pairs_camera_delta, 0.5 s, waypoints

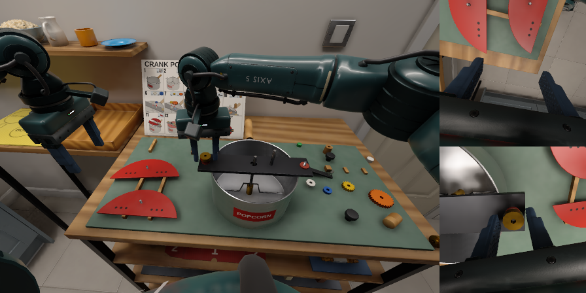R -35 22 455, 0 76 65, -99 7 -9, 36. L -303 16 413, 1 76 65, -8 65 -76, 78. Base. Head 9 41. Camera 1313, 0 -76 -65

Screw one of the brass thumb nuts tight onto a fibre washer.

R: position x=+0 y=+0 z=+1 rotation rx=+0.1 ry=-21.3 rz=-18.1 | L: position x=+0 y=+0 z=+0 | base forward=+0 left=+0 turn_left=+0.0
